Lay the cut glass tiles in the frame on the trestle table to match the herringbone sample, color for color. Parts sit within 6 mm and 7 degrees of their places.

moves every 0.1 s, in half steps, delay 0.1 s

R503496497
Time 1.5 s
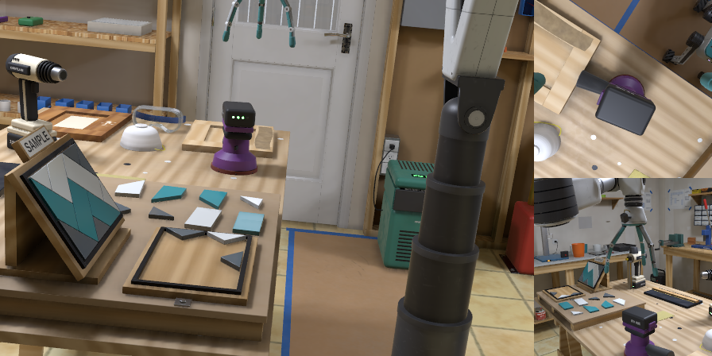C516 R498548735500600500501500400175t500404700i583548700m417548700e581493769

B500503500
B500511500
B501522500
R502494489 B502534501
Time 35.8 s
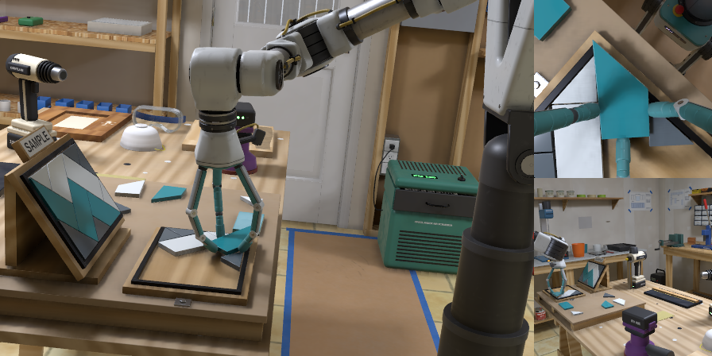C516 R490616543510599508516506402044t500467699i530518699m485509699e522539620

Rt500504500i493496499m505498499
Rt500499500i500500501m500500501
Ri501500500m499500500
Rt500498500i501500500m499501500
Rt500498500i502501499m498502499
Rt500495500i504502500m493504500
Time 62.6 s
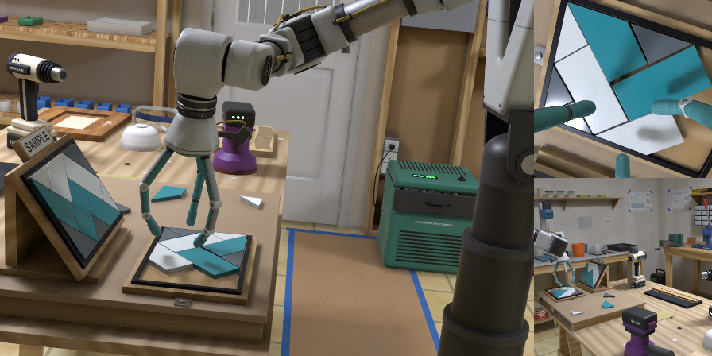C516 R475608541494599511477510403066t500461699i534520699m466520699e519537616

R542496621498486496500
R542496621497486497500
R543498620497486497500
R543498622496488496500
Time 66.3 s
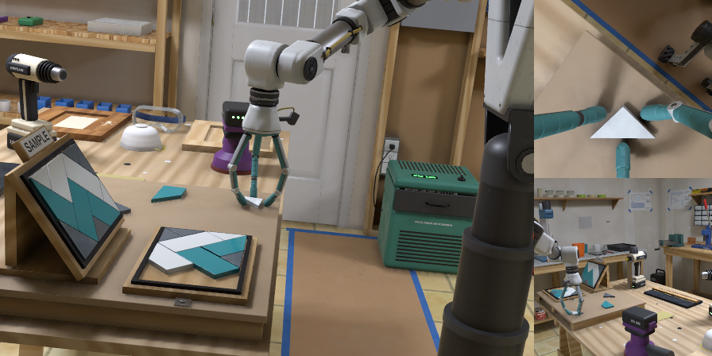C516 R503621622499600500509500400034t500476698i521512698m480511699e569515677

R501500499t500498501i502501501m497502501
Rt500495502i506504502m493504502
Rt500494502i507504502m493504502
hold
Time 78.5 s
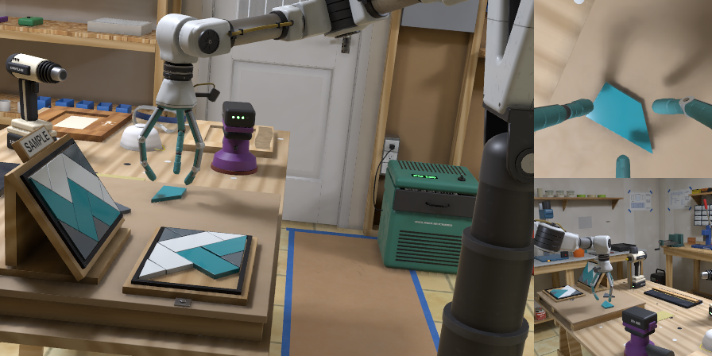C516 R458613625500600500492500400070t500458699i536521699m465521699e542523659

R502508504
hold
hold
hold
hold
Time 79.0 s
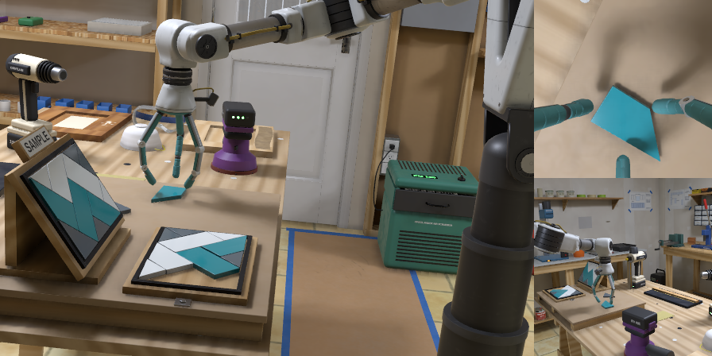C516 R458615626500600500492500400070t500458699i536521699m465521699e543523659

hold
R501496499
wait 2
R503510497
R503524497501498501500
R503534497
R500530497
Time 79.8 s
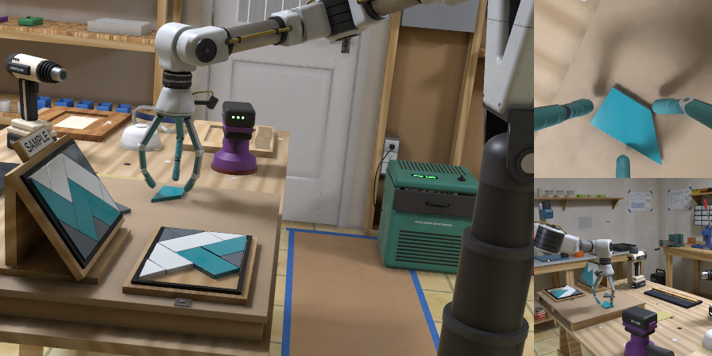C516 R458618626500600500493500400070t500458699i536521699m465521699e542524658

R501518499
hold
hold
hold
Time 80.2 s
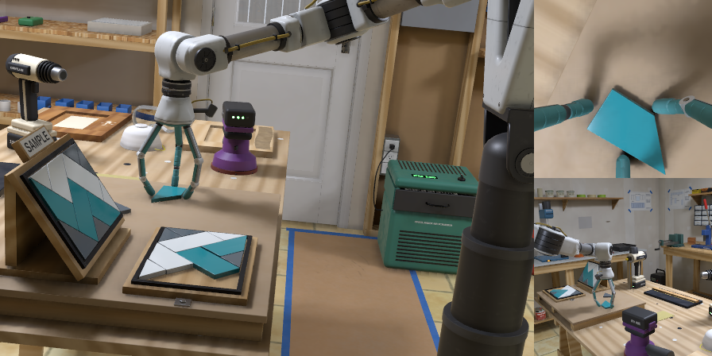C516 R458621626500600500493500400070t500458699i536521699m465521699e542526658

Rt500504500i496497500m504497500
hold
Rt500505500m504498500
Rt500504500i496498500m504498500
R501498499t500504500i496498500m504498500
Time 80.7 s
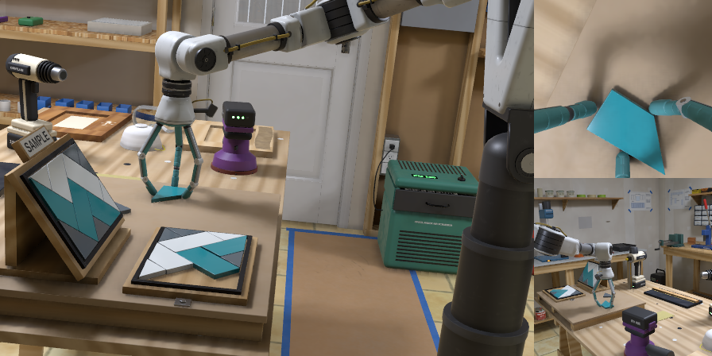C516 R458621626500600500493500400061t500463699i533519699m469518699e542526658

Rt500504500i496498500m504498500
Rt500501500
Rt500505499i491495498m508496498
Rt500508498i487492497m512493497
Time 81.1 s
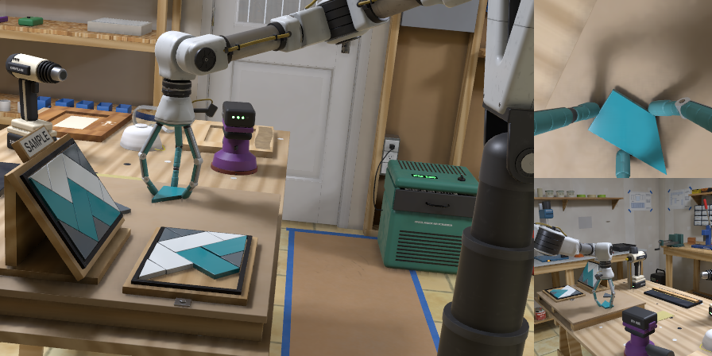C516 R458621626500600500493500400055t500466699i531518699m471516699e542526658

Ri487493497m511494497
R503492497
R503484497e499488504
R503470494500502500500
R504458487500506500500
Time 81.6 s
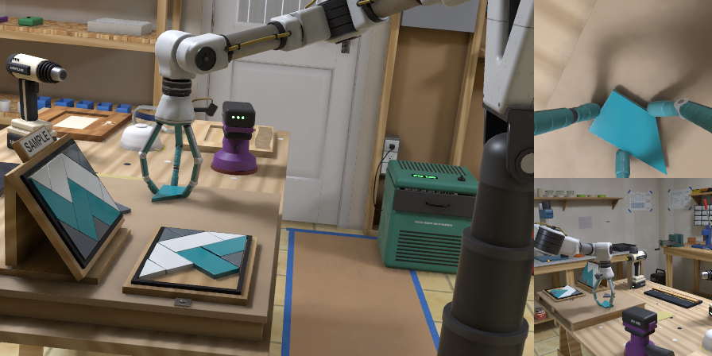C516 R458619626500600500493500400054t500467699i531517699m472516699e542524658

R510450468500510500500
R518450441501514501500
R525458412501518501500
R531472388501522501500
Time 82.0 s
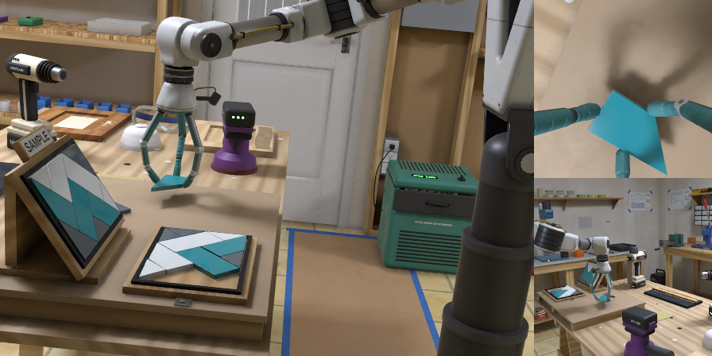C516 R461611616499600501484501401054t500467699i531517699m472516699e542523659

R533486374500524500500
R535494368501524499500
R533496368501524499500m511496498e466526454
R531496367501522501500e463526448
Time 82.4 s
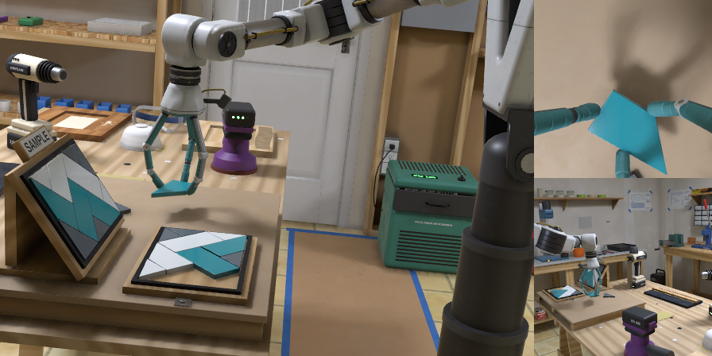C516 R466610594500600502470502405054t500467699i531517699m472516699e537527652

R530496365501522501500e463528442
R531498367501522501500e463530437
R530498365500524500500
R528498367500524500500
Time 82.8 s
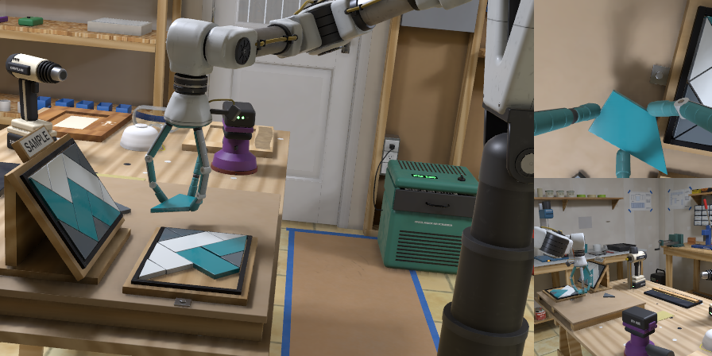C516 R470610574499600503459502409054t500467699i531517699m472517699e530532641

R527496365500524500500
R526496367501524501500
R524496366501524501500
R521498366500524503500
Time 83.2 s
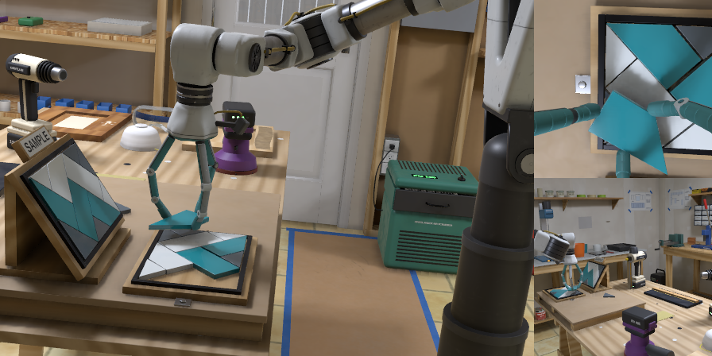C516 R474610551499600503446503416054t500467699i531517699m472517699e524538625

R521498366500522503500
R520498364500522503500e474514391
R520498373501522501500
R517500389501522501500t500506499i487495497m512495497
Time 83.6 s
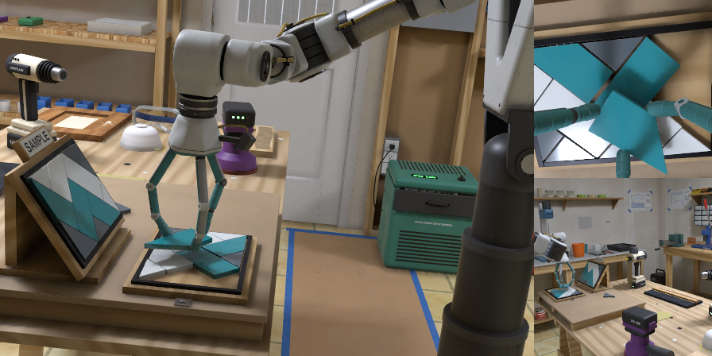C516 R477610528499600504435503424054t500467699i531517699m472517699e519541606

R512504412500520503500
R508506437500514503500
R507506463499510501500
R505504483
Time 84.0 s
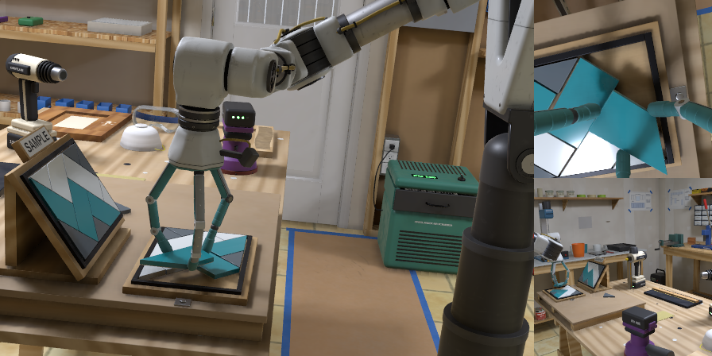C516 R478611515499600505428502431054t500467699i531518699m472517699e518543595

hold
R503498497
hold
hold
R503504500503500503500
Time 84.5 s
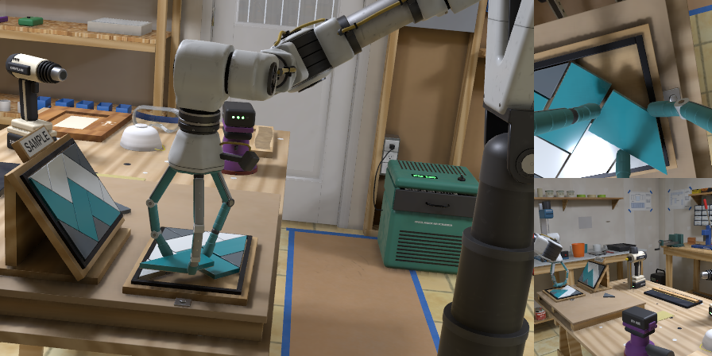C516 R478611515499600504427502432054t500467699i531518699m472517699e518543595

R501510501
R503516503503498503500
R503514500
R503512500
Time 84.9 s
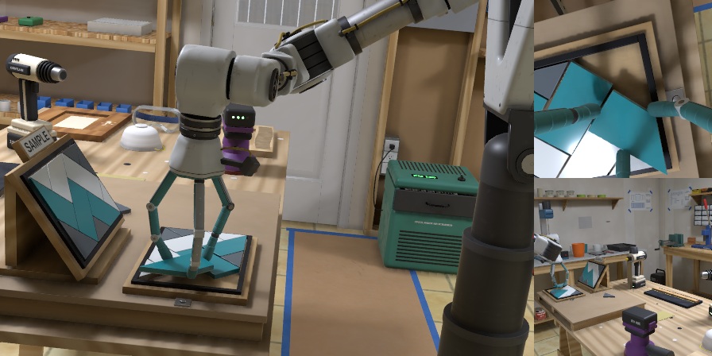C516 R478614515497600506428502431054t500467699i531518699m472517699e519544594

R501510499
hold
hold
hold
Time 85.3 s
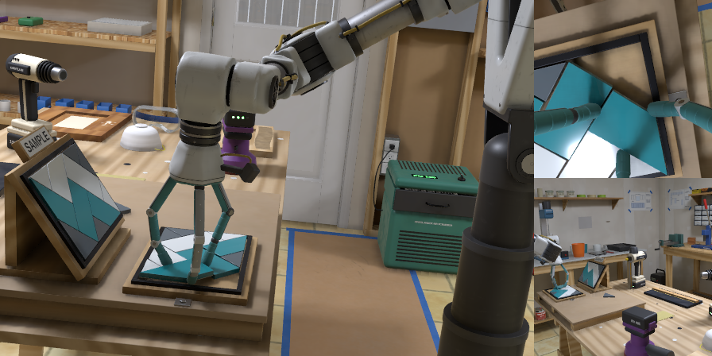C516 R478616515497600506428502431055t500467699i531518699m472517699e519544594

Rt500504499i490496498m509497498
Rt500501500i497498500m503499500
Rt500499500i501500500m499500500
Rt500499500i501501500m499501500
R503498497t500498500i502501500m499501500
Rt500497500i502501500m498502500
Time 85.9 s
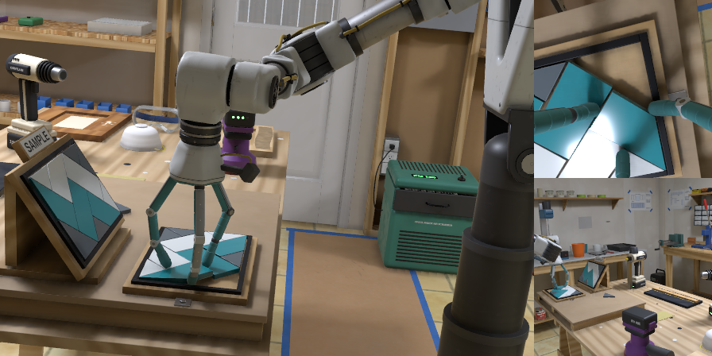C516 R478615515497600506428502431058t500465699i532519699m470518699e519544594

Rt500496500i502501500m496502500
Rt500497501m496502500
hold
hold
Ri501501500
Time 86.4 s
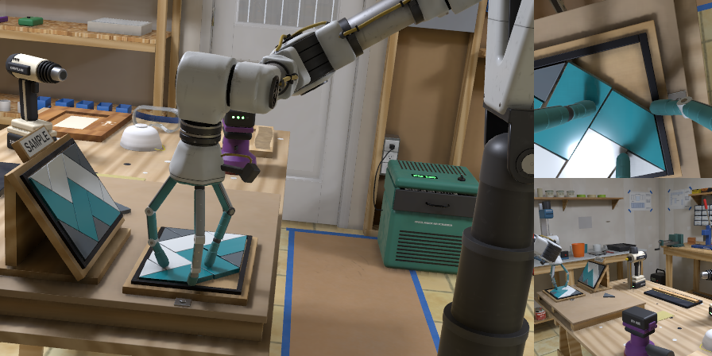C516 R479616515497600506428502431066t500461700i534520699m466520699e519544594

hold
hold
R503500500
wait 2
R501486499
R501472501
R498462520
R498462547501496499500
R494472581501494499500t500499500
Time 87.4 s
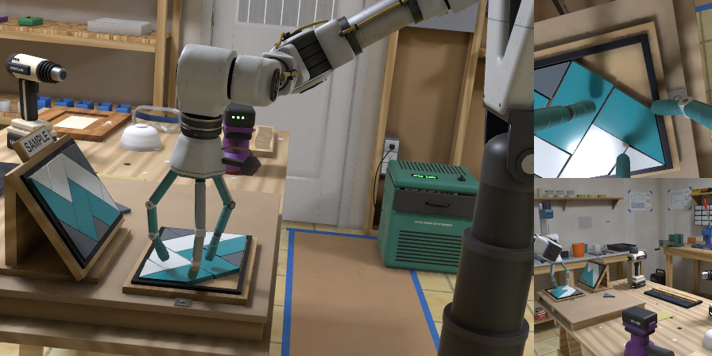C516 R478611517497600506428502431066t500461700i534520699m466520699e519543598

R491480605500490497500e507482597
R485488621499490499500
R481494628499488499500
R476496629499486499500
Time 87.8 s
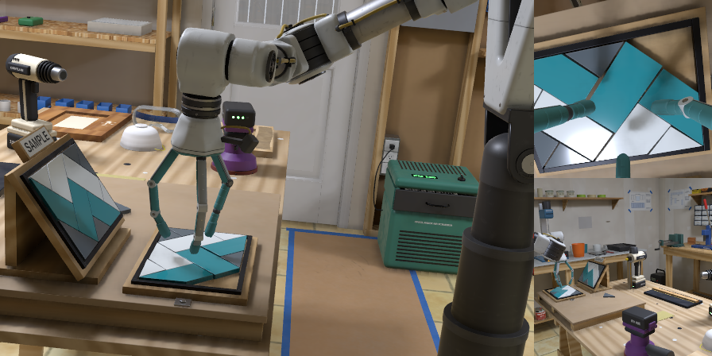C516 R476608535498600505432502427066t500460700i534520699m466520700e521540615

R469498628499486499500
R461498624499486499500
R454498623499486499500
R444498619499486499500
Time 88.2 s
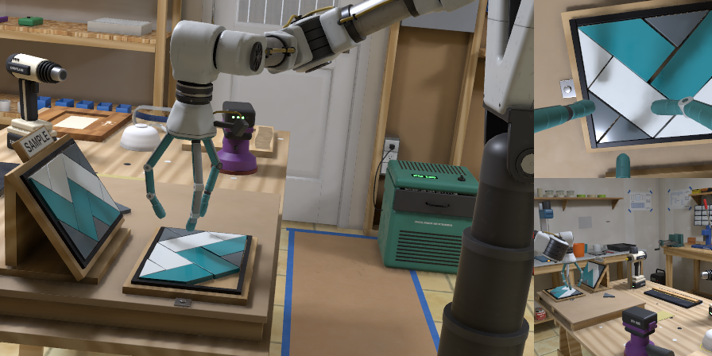C516 R470608560498600503439502421066t500460700i534520699m466520700e526536631

R435496614499488499500
R422496605499488499500
R413498597499486499500e489466515
R401498586499486499500
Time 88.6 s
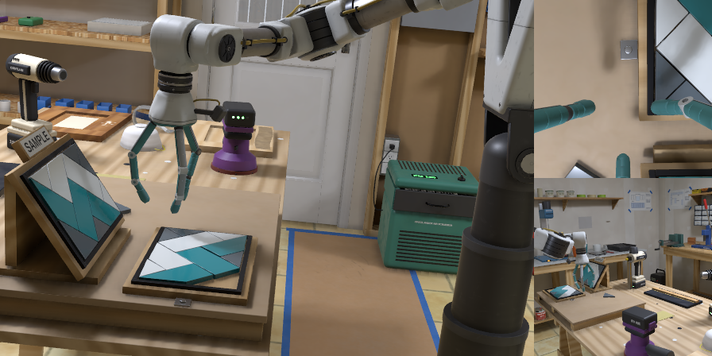C516 R459608577499600502444501417066t500460700i534520699m466520699e527531638

R396500573500486500500
R402510555500488500500
R418522537500488500500
R446530521499490501500
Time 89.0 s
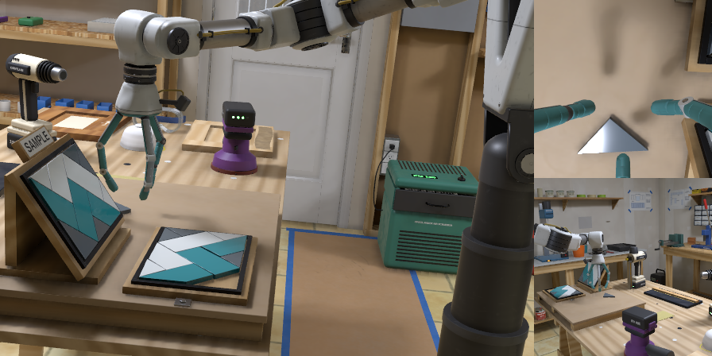C516 R442610590500600501451501413066t500460700i534520699m466520700e521527632

R469530510
R488520505500496503500
R497510500
hold
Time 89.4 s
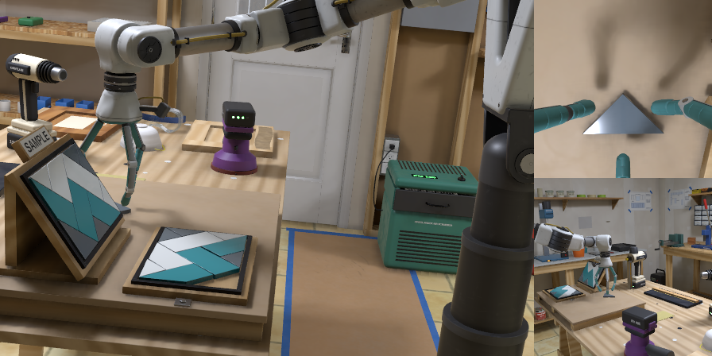C516 R435615592500600500455500411066t500460700i534520699m466520700e520528628

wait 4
R503496497
hold
hold
R503508497t500505500i496497500m504497500
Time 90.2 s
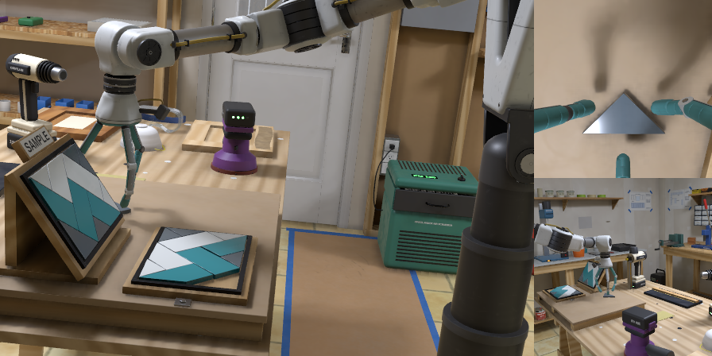C516 R435615592500600500455500411066t500460700i534520699m466520700e520528628

R504522496499500499500
R504530496t500505500i496497500m504498500
R503528497m503499500
R504518498t500507498i492495498m509495498
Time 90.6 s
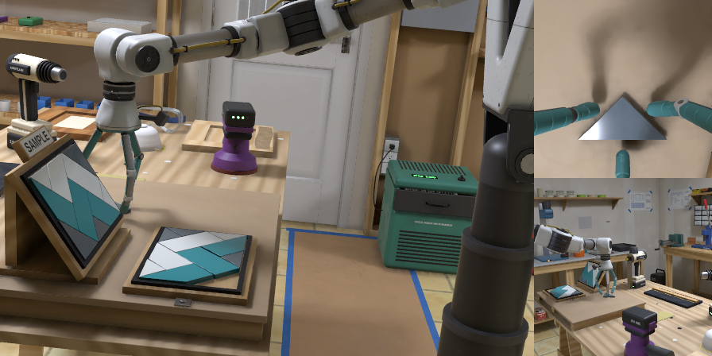C516 R435619592500600500455500411055t500466700i530517699m470517700e520530626

Rt500502500i498499500m502499500
Rt500499501i501501501m498501501
Rt500497501m496502501
hold
Rm498501500
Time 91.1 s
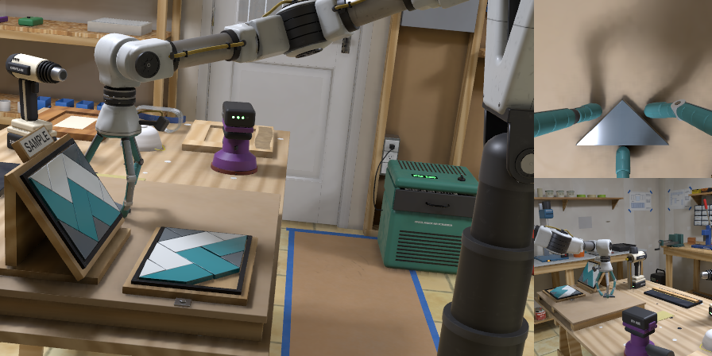C516 R436621592500600500455500411052t500467700i528516700m472516699e520531626

Rm498501500
Rt500505500i496497500m504498500
Rm504498500
Rt500505500i495497500m504498500
Rt500505500i495498500m504498500
Rt500505500i495498500m504498500
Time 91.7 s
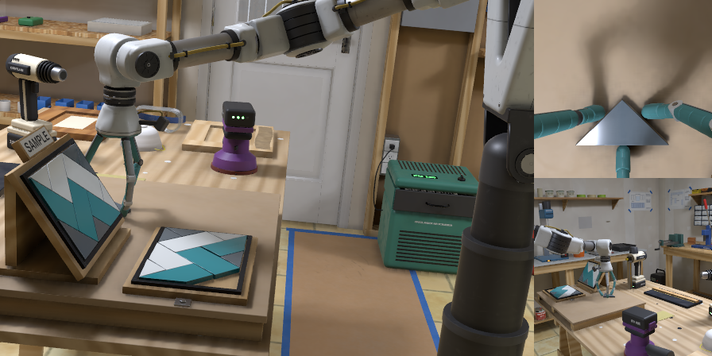C516 R436621592500600500455500411042t500473700i524514700m476514699e520531626

Rt500501500i495497500m500499500
Rt500503499i496498499m503497499
Rt500507497i491495497m509494497
Rt500510497i489494496m512494496
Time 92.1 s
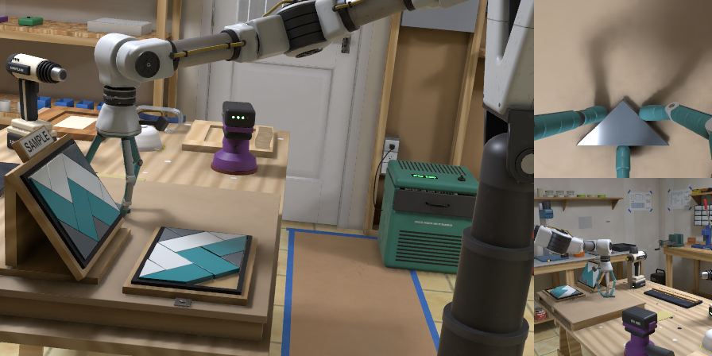C516 R436621592500600500455500411039t500474700i522513700m476514699e520531626

Ri490494497m512494497
R503492497m511494497
R503484497
R505470497501502501500t500508498m511493497
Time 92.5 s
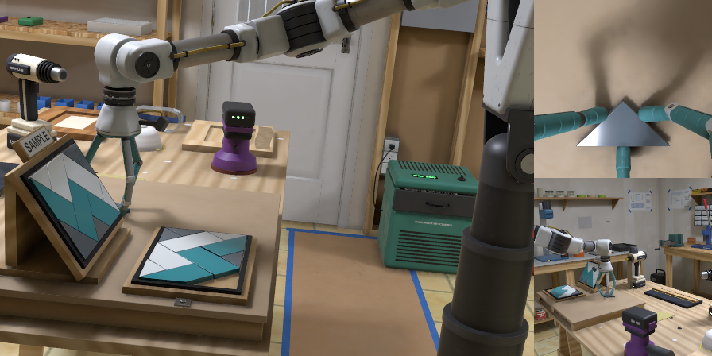C516 R436621592500600500455500411038t500476699i522512699m477514699e520531626

R511458497501506501500
R531450493501512501500
R557448487501518501500e523488553
R588458477501522501500
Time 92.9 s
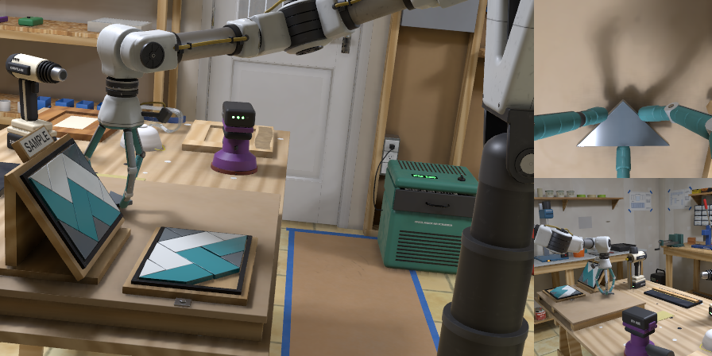C516 R438614591500600500451500413038t500475699i522512699m477514699e522529632

R610472467501524501500
R621488458501526499500
R622494448500528500500
R620496438500528500500
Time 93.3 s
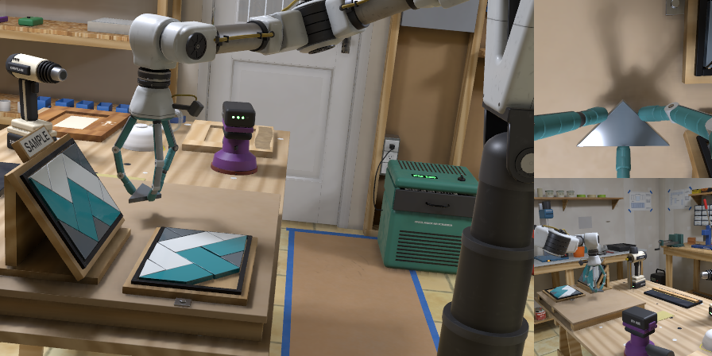C516 R456610585499600502439500421038t500475699i522512699m477514699e530531642

R615498429501528501500i490496497
R608498419501528501500
R600498410501528501500e505530483
R591498399500528500500
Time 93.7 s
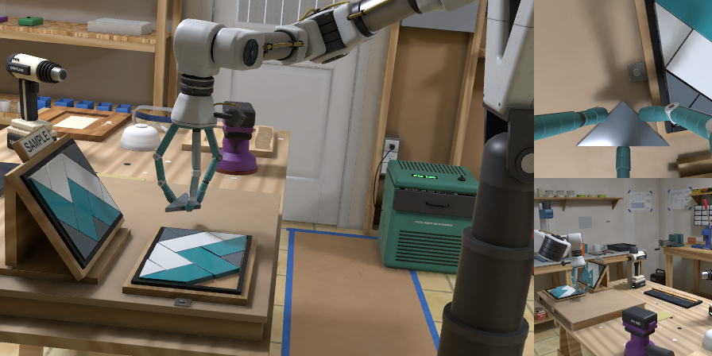C516 R475610573497600502427500432038t500476699i521513699m477514699e534537642

R579498391500528500500
R567498383500528500500
R554496377501528501500
R544498373501528501500
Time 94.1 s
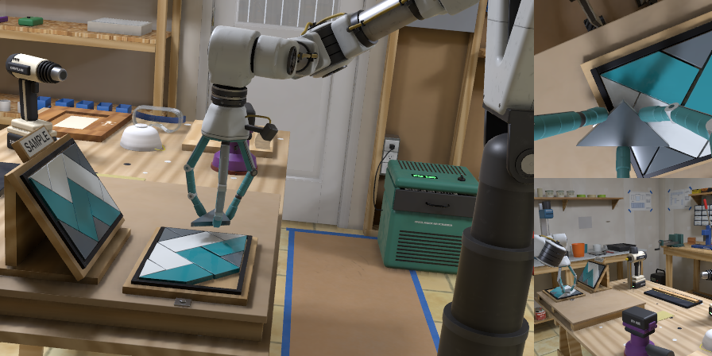C516 R488610555497600503416500445038t500476699i521513699m477514699e531544631

R531498369501528501500
R520498367500528503500
R511498365500528503500e464506387
R506500374500528503500e462488396
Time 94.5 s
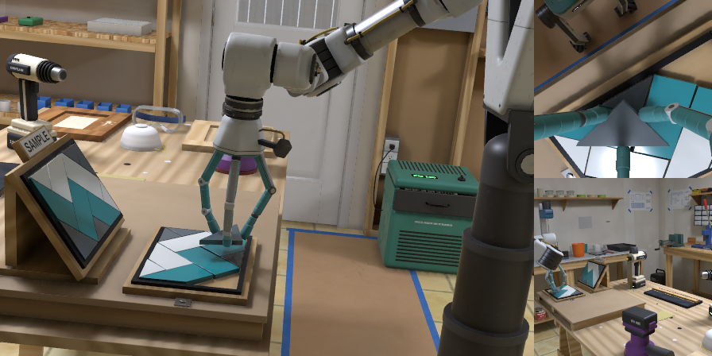C516 R493610532497600504408499460038t500476699i521513699m477514699e526550611

R500500390499526504500e468484407
R497504414499522504500
R498508439500518503500
R498508463500512503500
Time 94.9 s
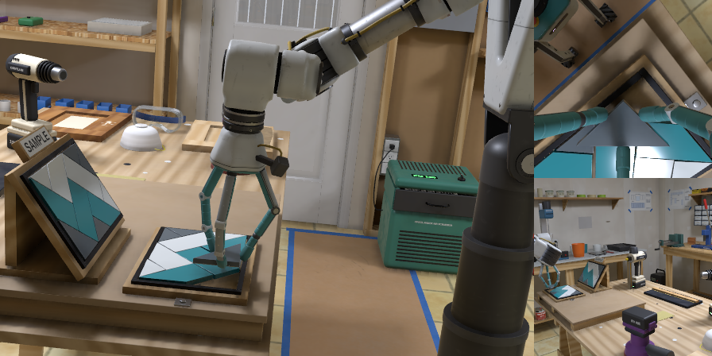C516 R493611514496600505403498474038t500476699i521513699m477514699e522548596

Rt500507499i490495497m511494497
R501500493499502501500
hold
hold
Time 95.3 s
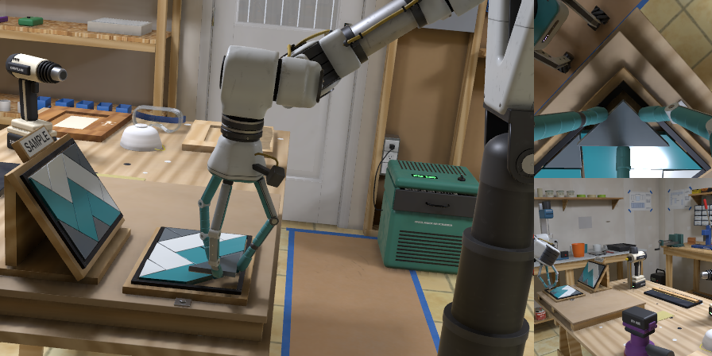C516 R492612511496600505402497478038t500476699i521513699m477514699e522549594

hold
R503504497
R504510496501498501500
R504516496
R504516496
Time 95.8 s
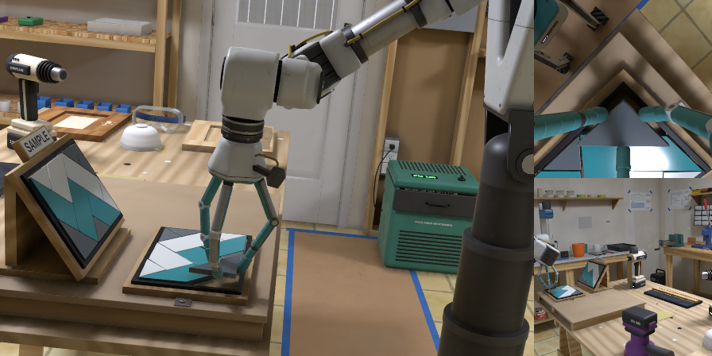C516 R493613511495600505403497478038t500476699i521513699m477514699e523549594

R503514497
R503510497
R501506499
hold
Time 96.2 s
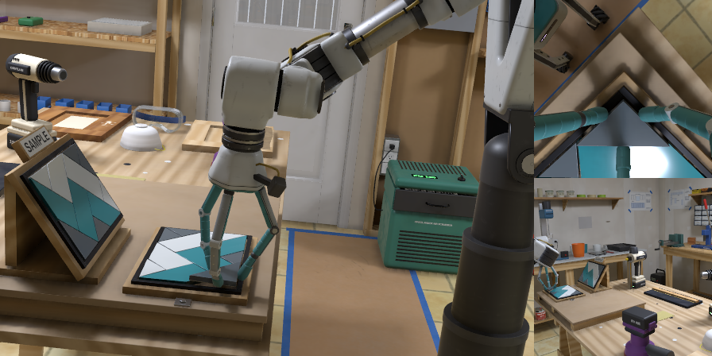C516 R493616511495600506403496478038t500476699i521513699m477514699e523550594

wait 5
R501500499
hold
hold
Rt500504499i495497499m506497499
Rt500501500i500500501m500500501
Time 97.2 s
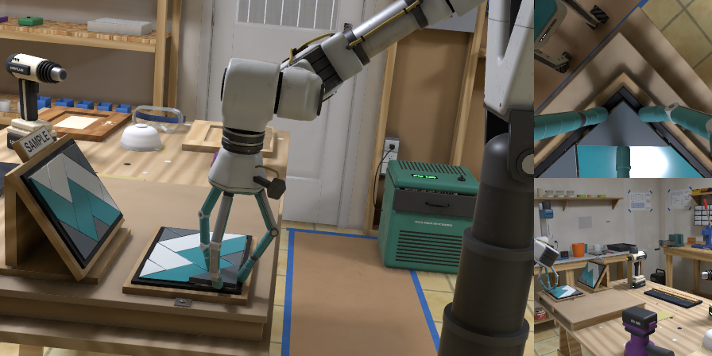C516 R493616511495600506403496477038t500475699i521513699m477514699e523550594

Rt500499500i501501500m499500500
Rt500498500i502501500m499501500
Rt500498500i502501500m498501500
Rt500497500i503502500m498502500
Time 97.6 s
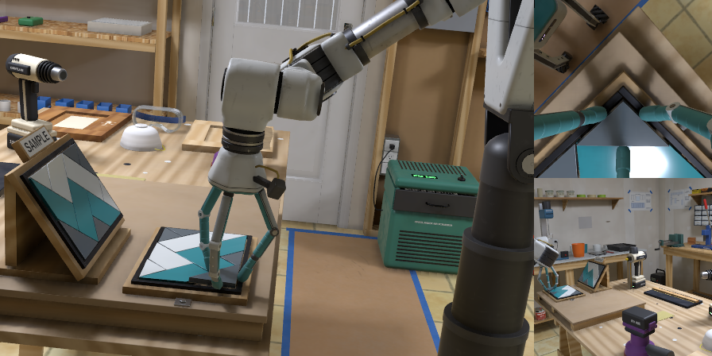C516 R493616511495600506403496477041t500474699i523513699m475515699e523550594

Rt500496500i504502500m497502500
Ri504502500
Rt500498500i503502500
Rt500501500
